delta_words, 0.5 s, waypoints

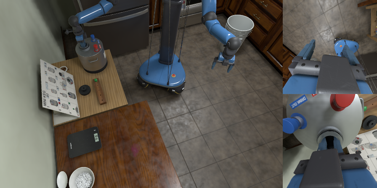R -482 1018 1090, 0 100 0, 13 0 -99, 26. L 517 986 809, 0 100 0, -95 0 30, 94. Base. Camera 1250, -2 85 53, 100 3 0

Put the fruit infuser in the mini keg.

R down 15 open 3 L right 0 B500500500
